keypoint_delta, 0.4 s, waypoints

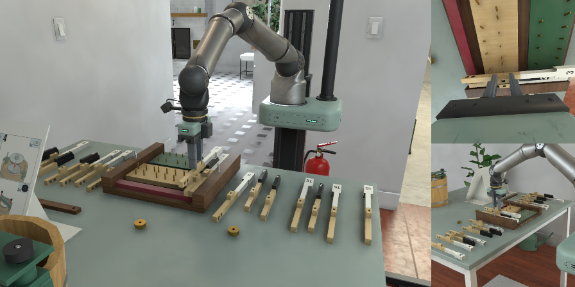R -55 378 885, 0 100 0, 37 0 93, 25. Base. Camera 464, 0 34 94, 100 0 0

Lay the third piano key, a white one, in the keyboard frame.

R501510500504501511495500489 B500500500
